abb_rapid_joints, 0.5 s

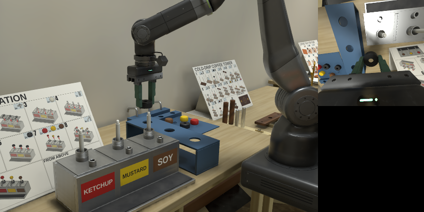R joints -41 29 87 0 64 -136, 456 254 212, 0 -1 -100, 6 100 -1, 42. Torso joints 438. Base. Camera -300 997 503, 66 -70 -28, -73 -69 1
MoveAbsJ [-40.8,29.0,87.2,-0.4,64.1,-135.9], vmax, fine, tool0;
g_MoveTo 41.8;
Set_torso [438.3];
Set_base [0.0,0.0,0.0];

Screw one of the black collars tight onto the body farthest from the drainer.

MoveAbsJ [-50.4,32.9,76.5,-0.2,70.7,-148.2], vmax, fine, tool0;
g_MoveTo 32.0;
